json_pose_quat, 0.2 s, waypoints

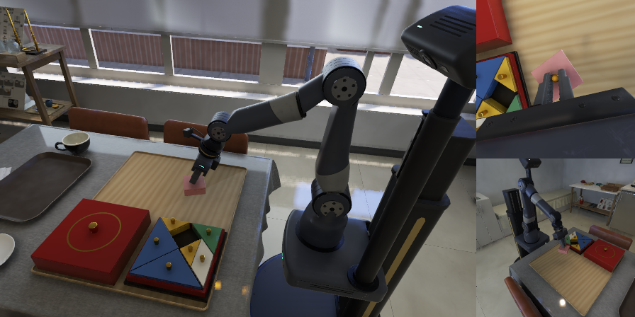R 495 3 873, 40 0 -92, 3 -100 1, 13. Base. Camera 246 721 1496, 12 -80 -58, -98 -18 4
{"arm": {"position": [0.495, 0.003, 0.873], "rotation": [0.002, 0.979, 0.018, 0.204], "gripper": 0.013}, "base": [0.000, 0.000, 0.000]}

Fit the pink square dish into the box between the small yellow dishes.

{"arm": {"position": [0.488, 0.060, 0.873], "rotation": [-0.016, 0.976, 0.081, 0.203], "gripper": 0.000}}
